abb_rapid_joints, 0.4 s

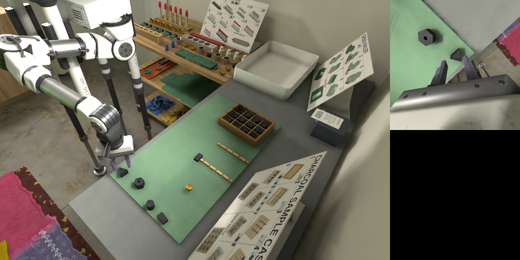R joints 105 106 -101 117 -81 73 52, 533 -325 863, 0 -1 -100, -67 -74 0, 38. Torso joints 611. Base. Camera 995 -563 1526, -38 58 -72, 82 56 2
MoveAbsJ [104.7,105.9,-100.8,116.9,-80.6,73.5,51.5], vmax, fine, tool0;
g_MoveTo 37.9;
Set_torso [611.2];
Set_base [0.0,0.0,0.0];

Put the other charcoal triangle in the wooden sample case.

MoveAbsJ [104.2,104.5,-102.8,116.7,-82.5,72.2,51.9], vmax, fine, tool0;
Set_base [-0.1,0.0,0.0];
